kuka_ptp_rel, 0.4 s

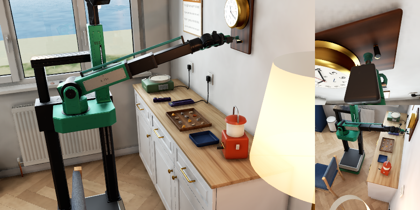R joints -80 106 132 189 34 -19 58, 184 952 569, 0 100 0, 0 0 -100, 40. Torso joints 691. Camera 1834 -7 893, -90 25 -36, 29 96 -5

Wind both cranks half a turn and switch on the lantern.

PTP_REL {A1 0.41, A2 -2.00, A3 -0.9, A4 -1.4, A5 4.46, A6 1.21, A7 -5.30}
